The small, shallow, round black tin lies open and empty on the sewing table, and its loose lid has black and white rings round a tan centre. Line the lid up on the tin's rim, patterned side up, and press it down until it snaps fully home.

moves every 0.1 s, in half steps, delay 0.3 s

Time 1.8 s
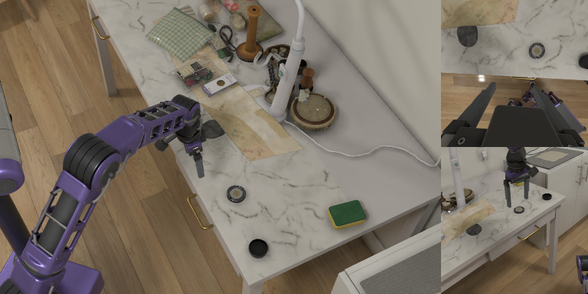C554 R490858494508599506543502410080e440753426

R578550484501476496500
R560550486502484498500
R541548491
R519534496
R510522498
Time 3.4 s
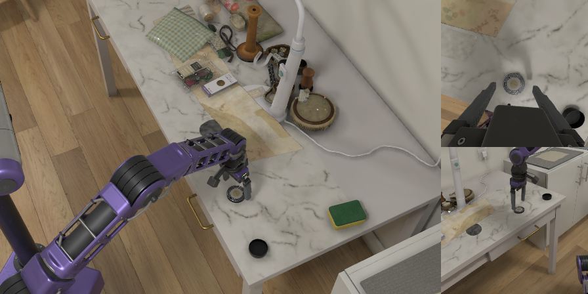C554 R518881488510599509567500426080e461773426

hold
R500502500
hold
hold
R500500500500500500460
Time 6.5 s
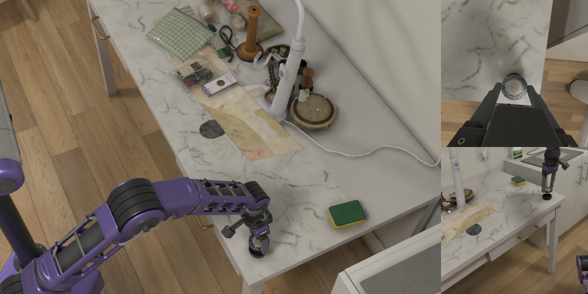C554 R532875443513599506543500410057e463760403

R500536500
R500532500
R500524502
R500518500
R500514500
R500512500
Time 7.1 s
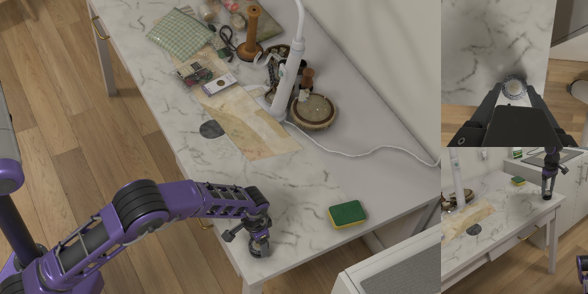C554 R532882443513599506543500410057e465764405

R500514500
R500516500
R500522500
R500524500
hold
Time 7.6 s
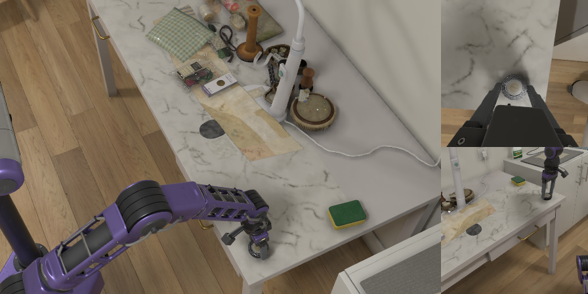C554 R532885443513599506543500410057e466765405

hold
R500514500
R500504500
R500496500
R500488500
R500484500
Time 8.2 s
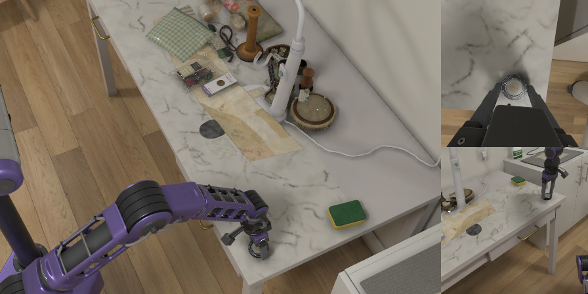C554 R532885443513599506543500410057e466765405

R500486500
hold
hold
hold
R500508500
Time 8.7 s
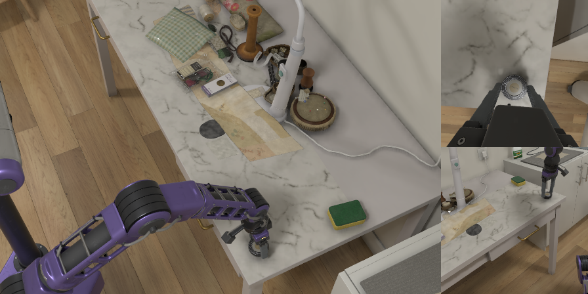C554 R532883443513599506543500410057e465764405

R500514500
R500514500
R500510500
hold
hold
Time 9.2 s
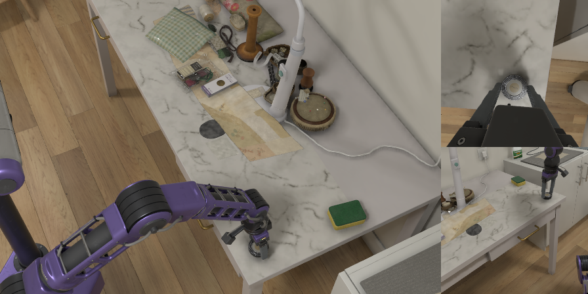C554 R532884443513599506543500410057e466764405

R500502500500500500523
hold
hold
hold
R498496500
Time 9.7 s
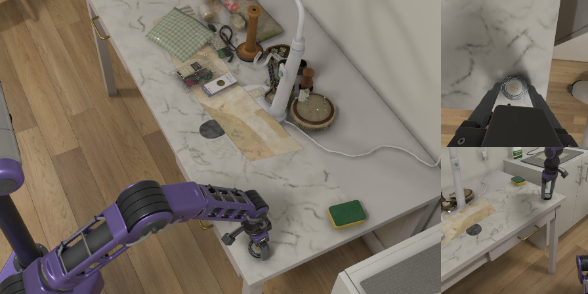C554 R532885443513599506543500410076e466765405

R498482500
R496464499
R490442494
R481428490
R472426486
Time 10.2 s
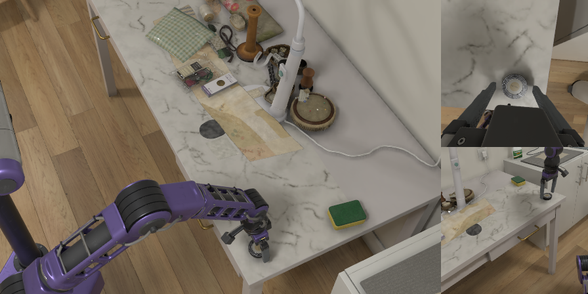C554 R532883443513599506543500410080e466764405

R466438485
R470454486
R477472489
R488488494
R496496499
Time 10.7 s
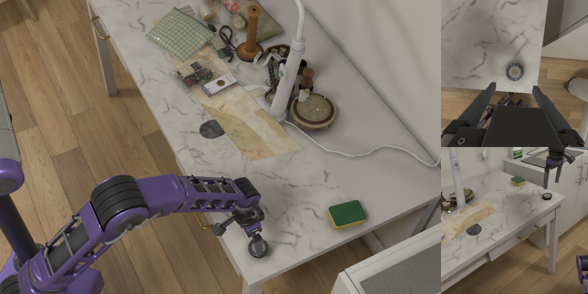C554 R524865439513599506543500410080e454751399

hold
hold
hold
hold
hold
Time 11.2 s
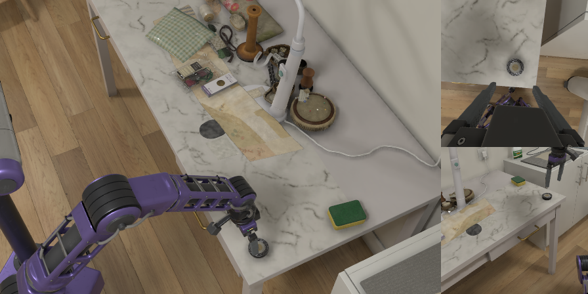C554 R523863439513599506543500410080e453749399

hold
hold
hold
hold
hold
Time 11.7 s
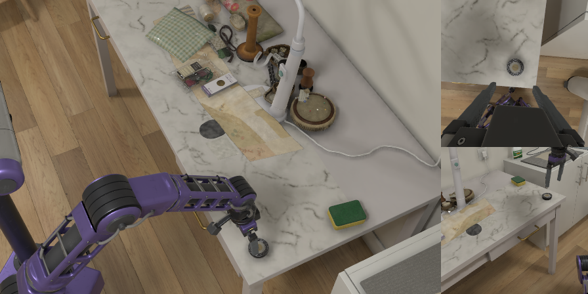C554 R523863439513599506543500410080e453749399

done
